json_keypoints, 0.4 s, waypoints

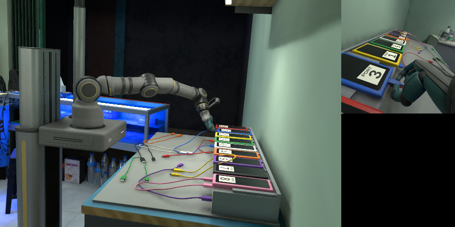R 590 242 924, 51 -6 -86, -13 -99 -1, 3, tips 13 27 90, 15 47 93, 6 38 53. Base. Camera 618 -1233 1250, -16 97 -17, 98 17 6
{"arm": {"points": [528.4, 249.7, 1026.9, 591.5, 253.5, 924.2, 588.4, 230.8, 924.1], "thumb": [13.0, 26.9, 90.3], "index": [15.3, 47.2, 92.6], "middle": [5.6, 37.6, 53.2]}, "base": [0.0, 0.0, 0.000]}

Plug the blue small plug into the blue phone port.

{"arm": {"points": [531.7, 248.9, 1027.3, 595.5, 251.2, 925.1, 592.1, 231.5, 924.5], "thumb": [16.7, 44.3, 80.6], "index": [19.5, 30.1, 79.5], "middle": [5.6, 37.4, 53.2]}, "base": [0.1, 0.0, 0.000]}
